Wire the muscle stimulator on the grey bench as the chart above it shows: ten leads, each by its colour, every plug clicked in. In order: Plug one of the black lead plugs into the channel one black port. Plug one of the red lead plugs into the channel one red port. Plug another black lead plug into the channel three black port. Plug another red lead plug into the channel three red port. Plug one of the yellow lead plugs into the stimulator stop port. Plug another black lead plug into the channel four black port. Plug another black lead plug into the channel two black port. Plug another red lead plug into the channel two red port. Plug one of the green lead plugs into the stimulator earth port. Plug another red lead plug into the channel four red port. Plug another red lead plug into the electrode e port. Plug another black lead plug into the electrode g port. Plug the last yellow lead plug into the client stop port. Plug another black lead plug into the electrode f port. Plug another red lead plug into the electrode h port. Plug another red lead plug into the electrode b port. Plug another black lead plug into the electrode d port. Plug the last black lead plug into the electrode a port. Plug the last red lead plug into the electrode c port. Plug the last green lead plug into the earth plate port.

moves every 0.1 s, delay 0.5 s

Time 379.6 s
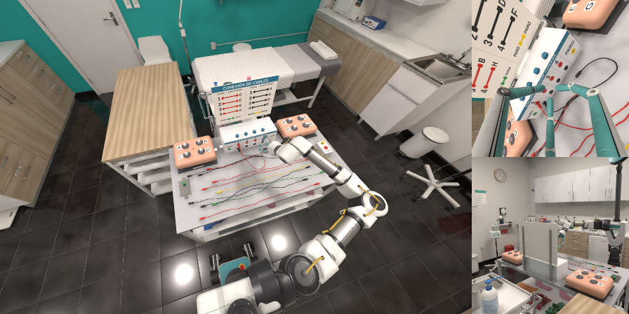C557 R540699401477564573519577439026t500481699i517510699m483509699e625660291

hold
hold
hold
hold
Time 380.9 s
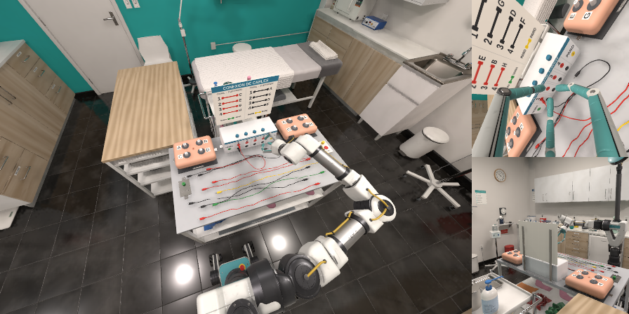C557 R541692397477564573519577439026t500481699i517510699m483509699e627658288

B518446500
B519445500
R500499499 B519446499
B517451499
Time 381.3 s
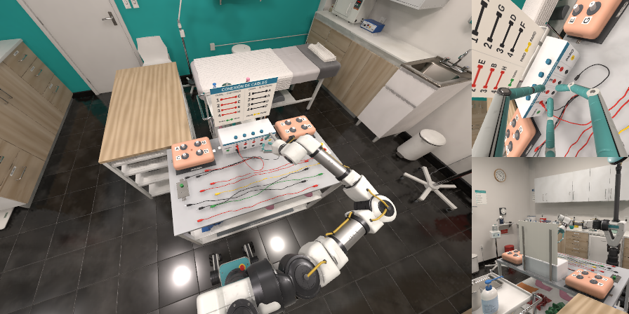C557 R544692398477564573520577439026t500481699i517510699m483509699e631658289

B514458500
B511468500
B507480500
hold
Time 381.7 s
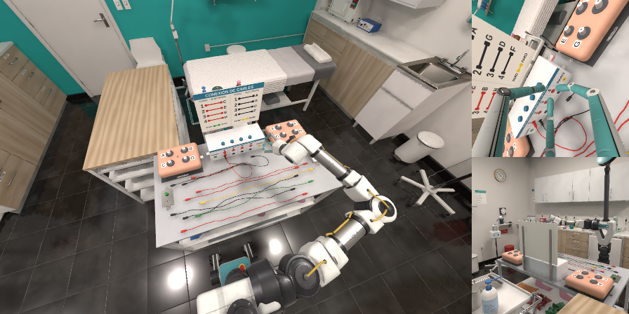C557 R543693397477564573519577439026t500481699i517510699m483509699e627658287

hold
hold
hold
hold
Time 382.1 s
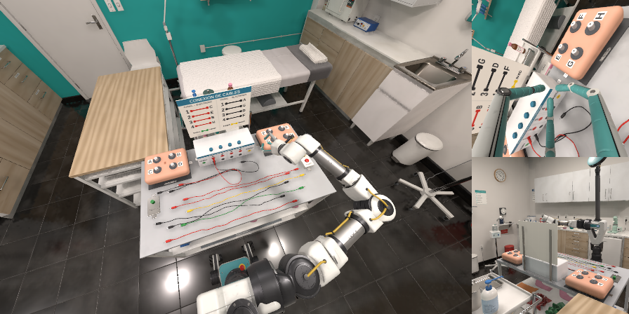C557 R539693396476564573519577439026t500481699i517510699m483509699e623657287

hold
hold
hold
hold
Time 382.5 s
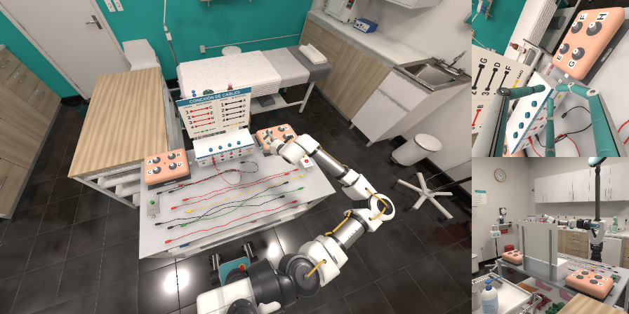C557 R540692396477564573520577439026t500481699i517510699m483509699e626657289

hold
R497501499500497500500
R495505499500494500500
R493512499500488500500
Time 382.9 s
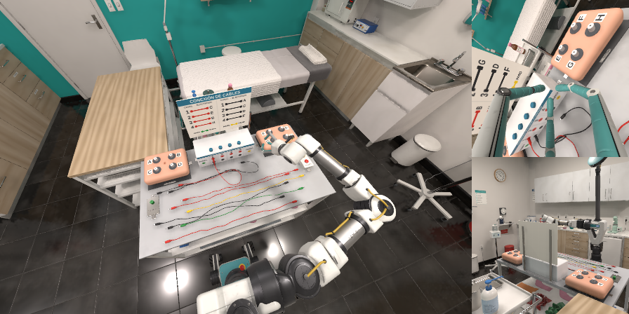C557 R541692397477564573519577439026t500481699i517510699m483509699e626658288

R490516499500483500500
R489519500500479500500
R488520500501476500500
R489521501501475500500
R490520502501475501500
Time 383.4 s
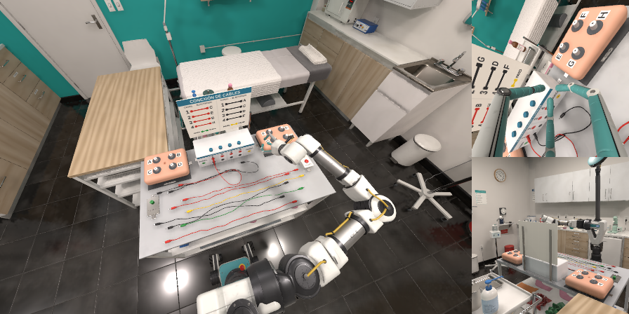C557 R540694397472564572523577440026t500481699i517510699m483509699e627658287

R490520502501475501500
R490520502501475501500
R490521502501474500500
R490521502501474500500
